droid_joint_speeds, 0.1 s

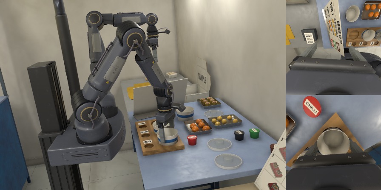R joints -19 42 0 116 -36 33 81, 385 -82 904, 0 1 -100, -50 -86 -1, 94. L joints -12 1 -19 92 -20 85 -5, 376 346 1196, 0 0 -100, 0 -100 0, 110. Torso joints 576. Base. Camera 329 -1271 1472, -3 96 -29, 99 0 -11

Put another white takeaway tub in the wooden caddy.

[0.00, 0.01, -0.01, 0.00, -0.01, -0.02, 0.00, 0.00, 0.00, 0.00, 0.00, 0.00, 0.00, 0.00, 0.00, 0.00, -0.001, 0.000, 0.000, 0.00]
